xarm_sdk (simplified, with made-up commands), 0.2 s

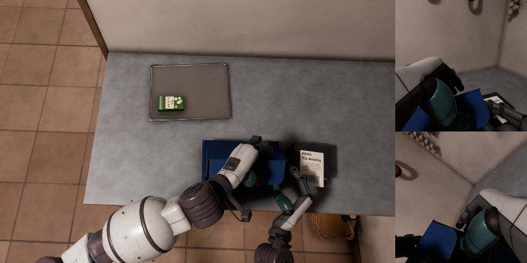R 855 -247 135, 95 32 -4, 31 -95 -1, 19, tips 21 37 153, 30 77 155, 6 76 154. L 858 -173 199, 13 -62 -77, -94 16 -29, 56, tips 21 -19 153, 30 -95 155, 6 -96 154. Base. Camera 633 12 1044, 35 0 -94, 3 -100 1
right.set_servo_cartesian([854.8, -246.6, 135.1, -167.6, -87.5, 6.0])
right.set_gripper_position(139)
right.move_thumb(20.8, 36.8, 153.0)
right.move_index(29.5, 77.0, 154.8)
right.move_middle(5.6, 76.2, 154.2)
left.set_servo_cartesian([857.9, -173.2, 199.2, -159.1, -34.3, -112.0])
left.set_gripper_position(400)
left.move_thumb(21.1, -19.3, 153.3)
left.move_index(29.9, -95.5, 154.6)
left.move_middle(6.1, -96.0, 154.4)
base.move(0.0, 0.0, 0.0)

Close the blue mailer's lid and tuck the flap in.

right.set_servo_cartesian([848.9, -246.8, 135.9, -167.4, -87.4, 5.8])
right.set_gripper_position(172)
right.move_thumb(21.4, 35.1, 153.1)
right.move_index(29.5, 80.3, 154.9)
right.move_middle(5.7, 79.5, 154.2)
left.set_servo_cartesian([859.6, -173.0, 197.3, -159.0, -34.2, -112.0])
left.set_gripper_position(397)
left.move_thumb(18.4, -20.0, 153.2)
left.move_index(29.9, -95.6, 154.6)
left.move_middle(6.1, -96.1, 154.4)
base.move(-0.1, 0.1, 0.0)
